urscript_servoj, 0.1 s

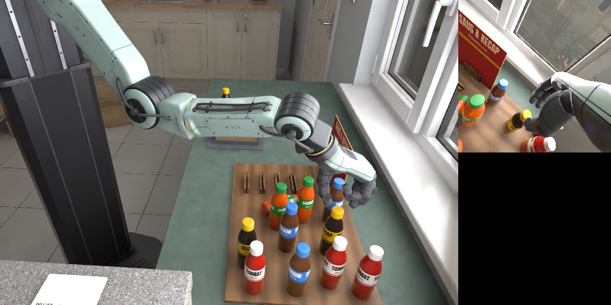R joints -19 35 70 21 -70 -33, 719 310 968, 3 4 -100, 63 78 5, 35, tips 20 29 148, 31 83 150, 8 83 150, -13 49 79. Torso joints 743. Base. Camera 944 -266 1467, -59 58 -55, 70 72 1
servoj([-0.3281, 0.6046, 1.2156, 0.3678, -1.2301, -0.5784])
rq_move(177)
set_thumb([0.020, 0.029, 0.148])
set_index([0.031, 0.083, 0.150])
set_middle([0.008, 0.083, 0.150])
set_ring([-0.013, 0.049, 0.079])
set_torso([0.743])
set_base([0.000, 0.000, 0.0000])

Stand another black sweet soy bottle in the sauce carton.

servoj([-0.3286, 0.5992, 1.2112, 0.3701, -1.2152, -0.5827])
rq_move(179)
set_thumb([0.020, 0.029, 0.149])
set_index([0.031, 0.082, 0.150])
set_middle([0.008, 0.082, 0.150])
